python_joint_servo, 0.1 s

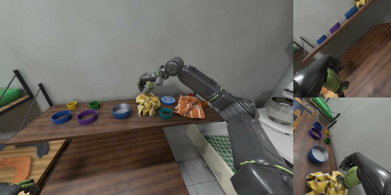R joints 92 55 -62 95 81 -65 -3, 582 -235 1229, 38 0 -93, 72 63 29, 21, tips 16 30 123, 21 65 125, 4 67 125, -13 67 122, -27 70 109. L joints 85 94 -106 131 51 -25 32, 397 299 968, 22 -12 -97, -88 40 -25, 41, tips 15 -19 124, 21 -75 126, 4 -75 125, -13 -75 122, -28 -76 109. Torso joints 463. Base. Head -24 28. Camera 106 -36 1460, 81 -36 -47, -41 -91 0
right.servo_j([1.614, 0.955, -1.089, 1.660, 1.415, -1.138, -0.044])
right.gripper.move(0.021)
right.move_thumb(0.016, 0.030, 0.123)
right.move_index(0.021, 0.065, 0.125)
right.move_middle(0.004, 0.067, 0.125)
right.move_ring(-0.013, 0.067, 0.122)
right.move_little(-0.027, 0.070, 0.109)
left.servo_j([1.486, 1.645, -1.850, 2.288, 0.892, -0.443, 0.563])
left.gripper.move(0.041)
left.move_thumb(0.015, -0.019, 0.124)
left.move_index(0.021, -0.075, 0.126)
left.move_middle(0.004, -0.075, 0.125)
left.move_ring(-0.013, -0.075, 0.122)
left.move_little(-0.028, -0.076, 0.109)
torso.move(0.463)
base.move(0.000, 0.000, 0.000)
head.move(-0.418, 0.489)

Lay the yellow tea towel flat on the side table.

right.servo_j([1.593, 0.964, -1.085, 1.711, 1.452, -1.134, -0.147])
right.gripper.move(0.024)
right.move_thumb(0.015, 0.027, 0.124)
right.move_index(0.021, 0.067, 0.125)
right.move_middle(0.004, 0.067, 0.126)
right.move_little(-0.027, 0.069, 0.109)
left.move_middle(0.004, -0.076, 0.125)
head.move(-0.416, 0.489)
